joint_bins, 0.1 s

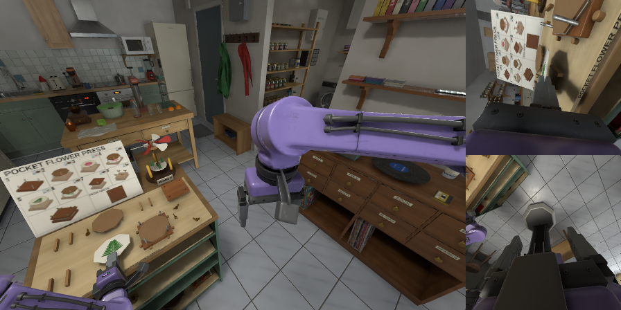R joints 152 41 67 119 -7 -108 102, 340 -113 1227, 0 0 -100, 0 -100 0, 94. L joints 106 49 15 129 -49 121 17, 451 369 919, 85 48 -24, -21 -12 -97, 1. Torso joints 803. Camera 138 -11 1537, 81 -11 -57, -14 -99 0

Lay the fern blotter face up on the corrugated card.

128 128 128 128 128 128 128 255 129 120 138 128 135 134 122 0 128
